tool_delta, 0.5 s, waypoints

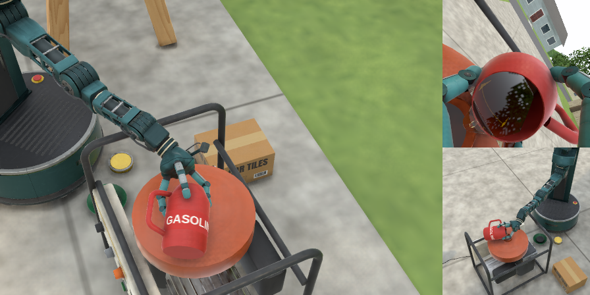R -69 1141 801, 28 17 -95, -84 -44 -33, 102, tips 0 -59 152, 49 28 152, -54 31 152. Camera 1736, 1 76 65, 100 -1 0

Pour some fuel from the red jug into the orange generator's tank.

R507501499496508497485t500539492i453473482m549472485
